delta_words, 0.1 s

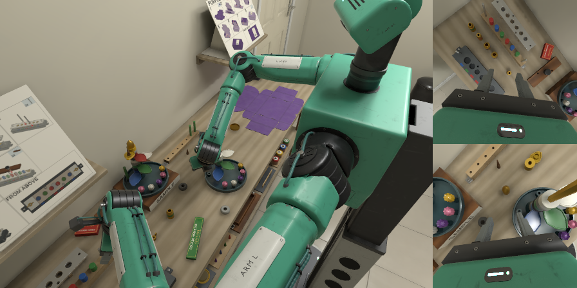R -68 860 798, -19 87 46, 92 0 39, 54. L -307 720 354, -42 90 -8, -19 -1 98, 51. Base. Camera 975, 0 67 74, 100 0 0

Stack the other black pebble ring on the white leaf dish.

R left 25 down 21 near 13 ccw 9 open 4 L right 0 B500500500
